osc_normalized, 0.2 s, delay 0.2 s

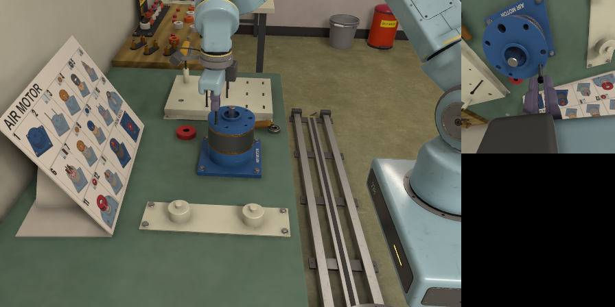R 527 -163 149, 1 0 -100, 11 99 0, 8. Base. Camera 463 624 574, 3 -81 -58, -100 -5 2

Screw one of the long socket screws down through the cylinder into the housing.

[0.002, 0.000, -0.072, 0.000, 0.002, 0.043, 1.00, 0.000, 0.000, 0.000]
